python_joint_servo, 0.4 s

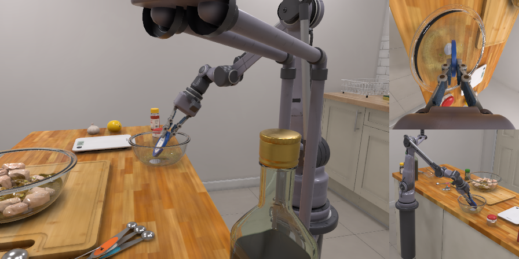R joints 24 8 121 34 78 17, 451 -62 95, 41 41 -81, 58 58 58, 8. Camera -135 676 352, 53 -81 -25, -84 -54 0
arm.servo_j([0.422, 0.138, 2.121, 0.588, 1.366, 0.300])
arm.gripper.move(0.008)

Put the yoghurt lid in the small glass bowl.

arm.servo_j([0.418, 0.160, 2.164, 0.580, 1.364, 0.306])
